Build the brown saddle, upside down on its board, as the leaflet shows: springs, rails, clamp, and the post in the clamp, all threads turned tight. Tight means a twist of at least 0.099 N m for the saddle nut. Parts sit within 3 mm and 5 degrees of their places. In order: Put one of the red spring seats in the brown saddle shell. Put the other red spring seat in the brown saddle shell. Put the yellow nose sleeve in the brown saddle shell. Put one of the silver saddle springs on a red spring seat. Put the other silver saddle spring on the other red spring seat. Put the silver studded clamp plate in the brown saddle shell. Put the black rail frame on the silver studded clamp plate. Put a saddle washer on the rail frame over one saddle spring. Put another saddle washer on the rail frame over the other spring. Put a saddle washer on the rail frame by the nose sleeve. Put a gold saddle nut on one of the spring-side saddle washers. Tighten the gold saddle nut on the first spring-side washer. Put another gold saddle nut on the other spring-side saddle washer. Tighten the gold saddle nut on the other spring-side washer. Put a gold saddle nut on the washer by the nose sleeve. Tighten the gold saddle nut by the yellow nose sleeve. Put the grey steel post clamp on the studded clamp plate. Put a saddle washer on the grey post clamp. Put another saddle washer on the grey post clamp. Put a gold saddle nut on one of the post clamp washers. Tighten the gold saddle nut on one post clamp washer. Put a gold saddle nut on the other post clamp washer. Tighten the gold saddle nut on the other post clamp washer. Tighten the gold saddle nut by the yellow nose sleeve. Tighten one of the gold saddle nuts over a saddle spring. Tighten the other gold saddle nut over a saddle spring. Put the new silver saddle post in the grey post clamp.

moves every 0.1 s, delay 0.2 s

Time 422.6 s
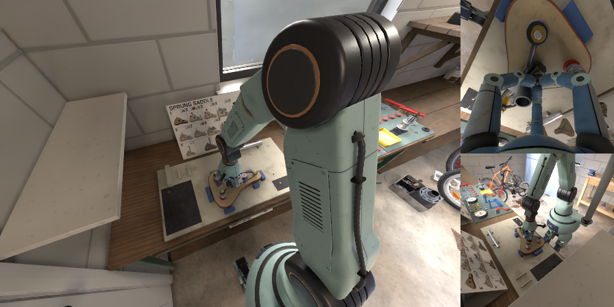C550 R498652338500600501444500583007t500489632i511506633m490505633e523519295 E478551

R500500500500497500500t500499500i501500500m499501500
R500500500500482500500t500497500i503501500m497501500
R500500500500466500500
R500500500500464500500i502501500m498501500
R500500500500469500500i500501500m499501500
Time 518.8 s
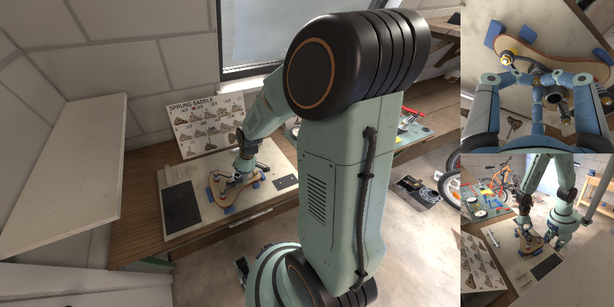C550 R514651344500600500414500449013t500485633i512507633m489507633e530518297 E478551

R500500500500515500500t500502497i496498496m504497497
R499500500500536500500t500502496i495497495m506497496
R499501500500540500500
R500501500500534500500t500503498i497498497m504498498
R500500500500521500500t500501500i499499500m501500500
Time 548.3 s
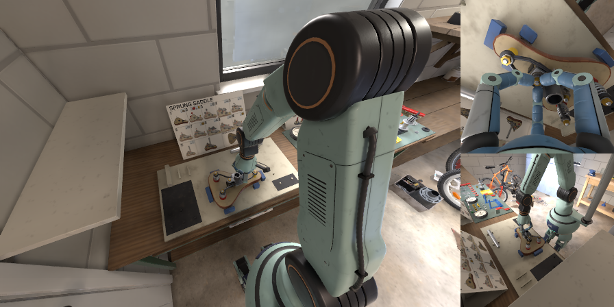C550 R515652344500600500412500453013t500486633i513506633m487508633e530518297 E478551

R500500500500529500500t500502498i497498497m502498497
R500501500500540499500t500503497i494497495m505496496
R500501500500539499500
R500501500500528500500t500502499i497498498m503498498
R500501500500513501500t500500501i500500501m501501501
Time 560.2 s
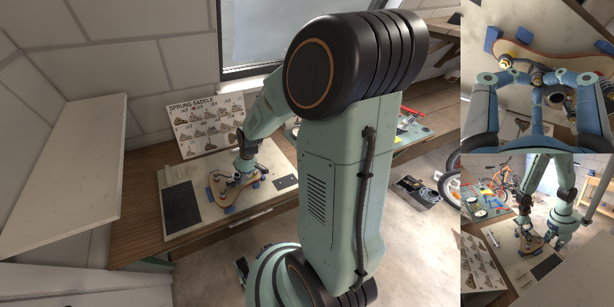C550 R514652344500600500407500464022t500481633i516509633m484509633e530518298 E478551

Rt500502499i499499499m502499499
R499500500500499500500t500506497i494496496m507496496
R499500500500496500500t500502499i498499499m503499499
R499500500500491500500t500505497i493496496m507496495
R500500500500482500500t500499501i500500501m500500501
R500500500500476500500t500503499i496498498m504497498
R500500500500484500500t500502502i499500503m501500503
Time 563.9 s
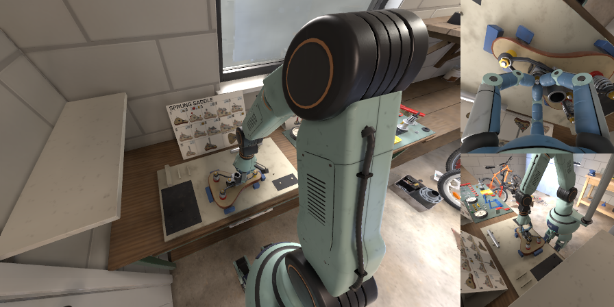C550 R514652345500600500404500471009t500487633i512506632m490506633e530518298 E478551

hold
Rt500506497i492497496m506496496
Rt500506496i491496495m507495495
hold
Rt500503498i495498497m504497497
Rt500499500i500500499m501500500
R500501500500491501500t500498500i502501500m498501500
R500501500500475501500t500497500i503502500
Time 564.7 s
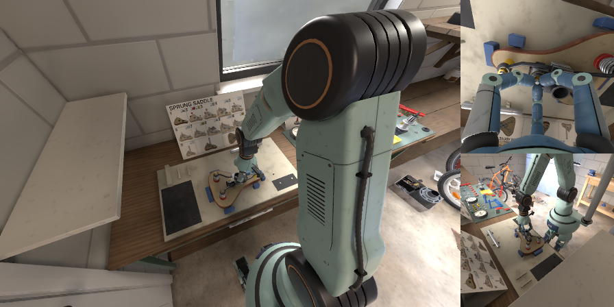C550 R514652345501600500400501493009t500487632i512506632m490506633e530518298 E478551

R500501500500464500500m498502500
R500501500500460500500t500499500i501500500m497502500
R499500500500469500500
R500500500500485500500i499500500
R500500500
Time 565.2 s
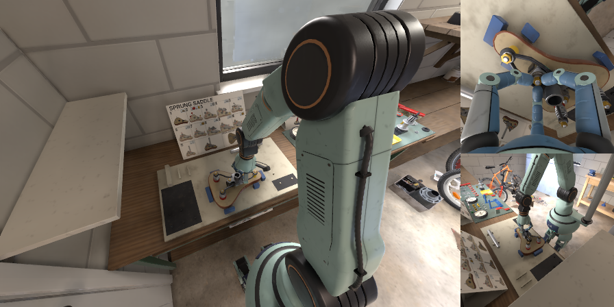C550 R514652345500600500417500443015t500484632i515507632m488508632e530519298 E478551

hold
Rt500505500i496498500m504497500
hold
Rt500505500i496498500m504497500
Rt500499500i501501500m504497500
Rt500500499i499500500m501500500
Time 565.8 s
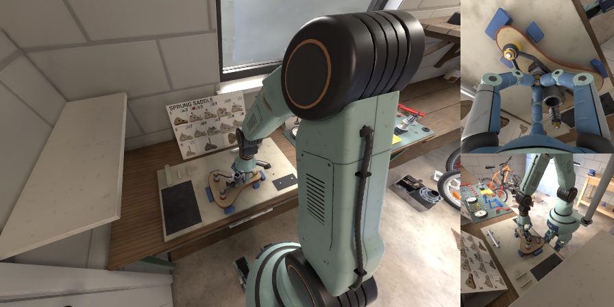C550 R514652345500600500422500438010t500487633i512507633m489506633e530519298 E478551

Rt500504497i494497496m505497496
Rm504498496
hold
Ri495497497
Rt500503499
hold
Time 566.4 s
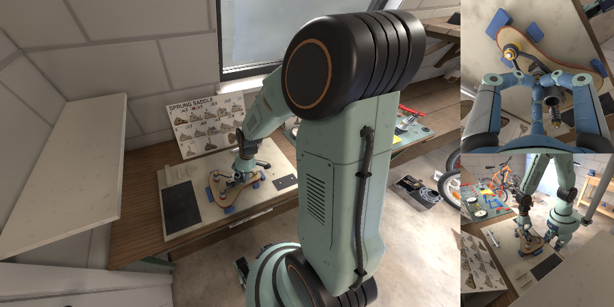C550 R514652345500600500422500438008t500488632i511507632m491505632e530518298 E478551

Ri496496497
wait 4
R500501500500506500500
R500501500500511500500
R500502500500513500500
R500502500500514500500
R500501500500515500500
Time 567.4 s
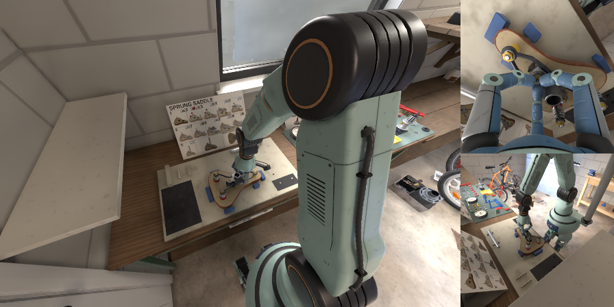C550 R514652345500600500416500446008t500488632i512506632m491505632e530518298 E478551

R500501500500515500500
R500502500500514500500
R500502500500514500500
R499501500500514500500
R499501500500514500500
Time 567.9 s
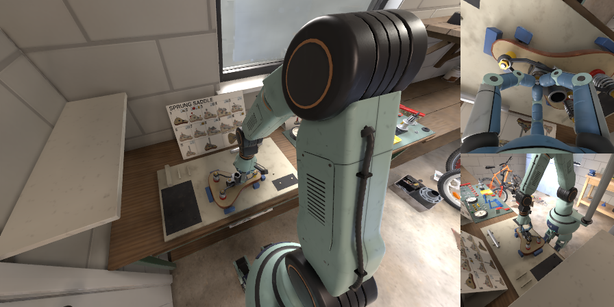C550 R514652345500600500405500468008t500488632i511506632m491505632e530518298 E478551

R499502500500514500500
R499502500500513500500
R499501500500509500500
hold
hold
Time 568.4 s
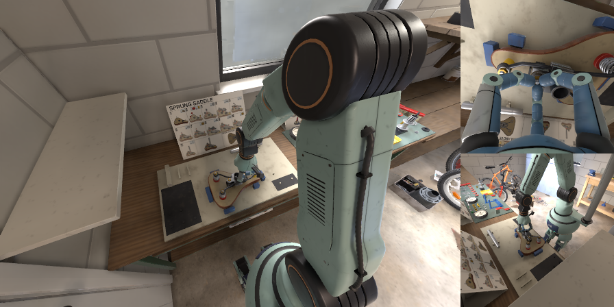C550 R514652345500600500400500493008t500488632i511506632m491505632e530518298 E478551

hold
R500500500
Rt500504497i495497497m504497497
hold
Rt500505497i494496496m505496497
Rt500503498i496497498m503497498
R499501500t500501500i499499500m501499500
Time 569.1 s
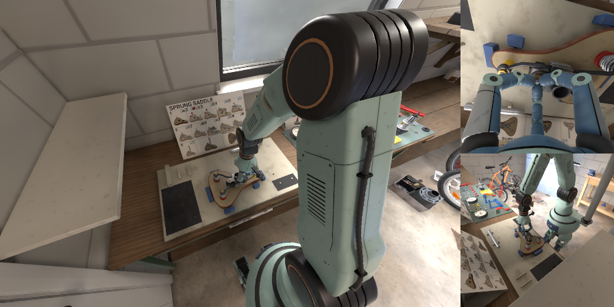C550 R514652345500600500400500496008t500488632i511506632m491505632e530518298 E478551

R499502500500494500500t500498500i501501500m499501500
R500502500500478500500t500497500i503502500m497502500
R500502500500464500500t500497500
R500501500500459500500
R500500500500463500500m498501500
R500500500500479500500m498501500
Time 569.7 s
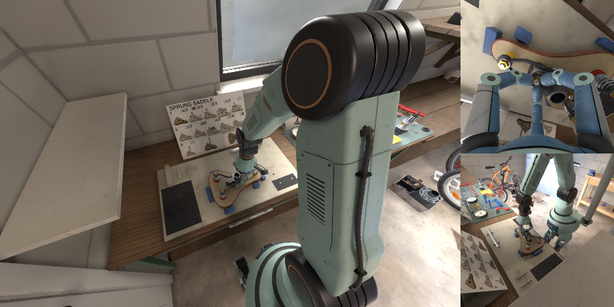C550 R514652345500600500408500460013t500485632i514507632m489506632e530518298 E478551

R500500500500494500500
hold
Rt500505500i496498500m504498500
hold
Ri496498500
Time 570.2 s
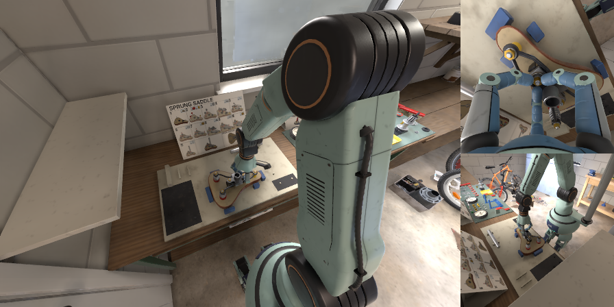C550 R514652345500600500422500437015t500484632i514508632m487508632e530519298 E478551

Rt500499500i500501500m504498500
Rt500503498i494497496m504497497
hold
Rt500504498m503498497
hold
Rt500504497i494496496m505498496
Rt500505497
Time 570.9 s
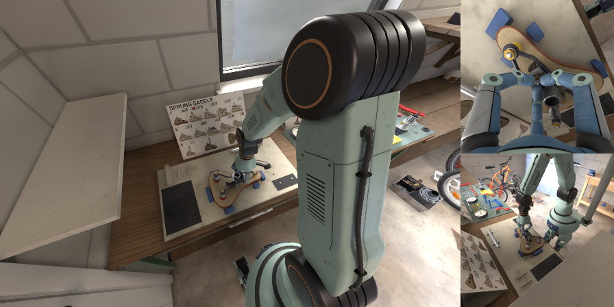C550 R514652345500600500422500437009t500487633i512507633m490505632e530518298 E478551

Ri493495495m506497496
Rm507497495
Rt500506496i492494494m508496495
Rt500507496i491493493m508496494
hold
R500501500500502500500t500508495i490492492m510495493
R500501500500507500500
R500501500500512500500t500509494i488492491m511494492
R500501500500514500500i488491490m511494491
R500501500500514500500t500510493i487491489m512494490
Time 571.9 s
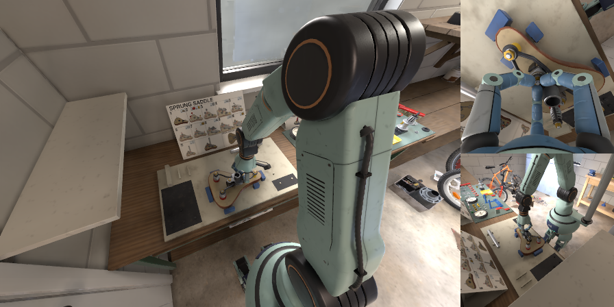C550 R514652345500600500419500441009t500488633i512507633m490506632e530518298 E478551

R500501500500514500500m513493490
R500501500500514500500t500511492i486490488m513493489
R499501500500514500500i485489488m514493489
R499501500500515500500t500512492i485489487m515492488
R500501500500515500500
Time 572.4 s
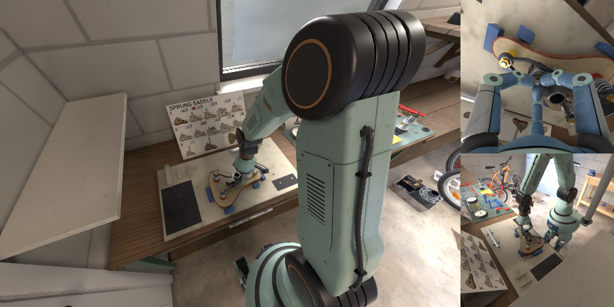C550 R514652345500600500407500464009t500488632i512507633m490506632e530518298 E478551

R500501499500514500500t500513491i484488486m516492487
R499501499500514500500t500513490i483488485m516491486
R499501500500512500500
R499501500500507500500t500514489i482487483m518491484
hold
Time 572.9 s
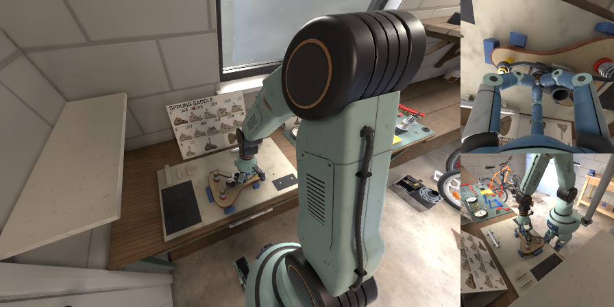C550 R514652345500600500401500487009t500488633i512507633m490505632e530518298 E478551

hold
R500500500
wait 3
Rt500511492i486490488m514493489
R499501500500497500500t500504498i495496497m505497497
R499501499500483500500t500499500i501500500m499500500
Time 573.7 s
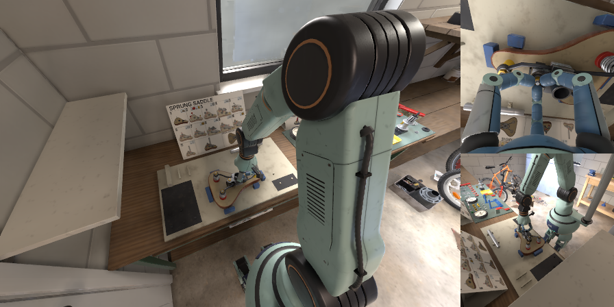C550 R514652345500600500400500496009t500488632i512507633m490505632e530518298 E478551

R499500499500467500500t500497500i503502500m497502500
R500500499500459500500t500497500
R500501500500461500500i502501500
R500500500500475500500
Rm499501500
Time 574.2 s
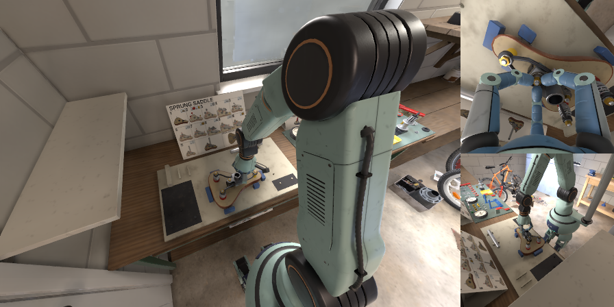C550 R514652344500600500414500449015t500485633i514508633m488507632e530518298 E478551

hold
Rt500505500i496498500m504498500
hold
Rt500505500i496498500
Rt500499499i496497500m504498500
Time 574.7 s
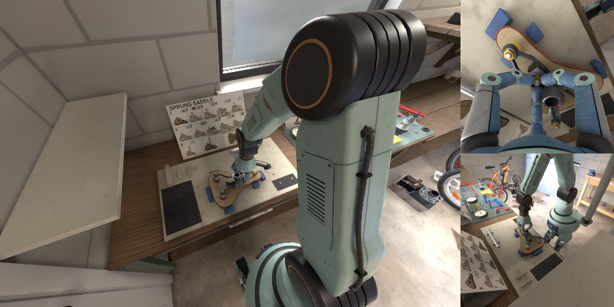C550 R514652344500600500422501437012t500486633i513507633m488507632e530518298 E478551

Rt500503497i496497497m504498497
Rt500504497i495497496
Ri496498496
Rm504498497
Ri495497496m505497497
Rt500504498i494496496m505496496
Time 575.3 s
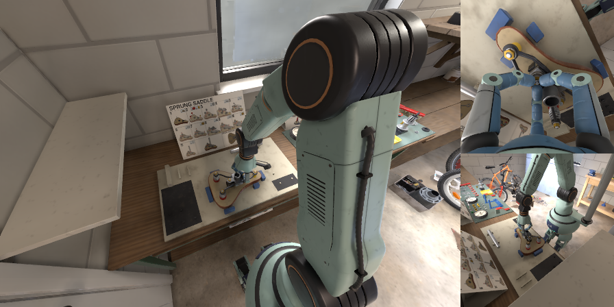C550 R514652344500600500422501438009t500487632i511506633m490506632e530518298 E478551

Rt500505497i493496495m506496495
hold
Rt500506497i491495494m507495495
Ri491495493m508495494
Rt500507496i490495492m508494493
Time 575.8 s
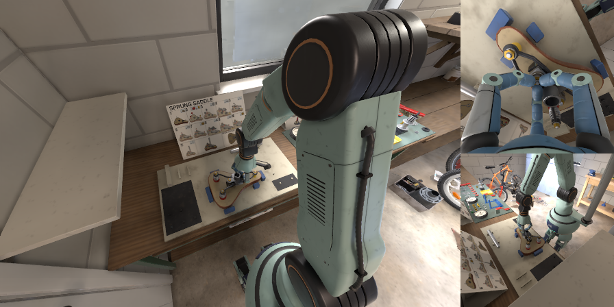C550 R514652344500600500422501438008t500488632i511506633m490506632e530518298 E478551

R500501500500501500500
R500501500500506500500t500508496i489495492m509493493
R500501500500511500500t500508495i488494491m510493492
R500501500500513500500
R500501500500514500500t500509495i486494490m511492491
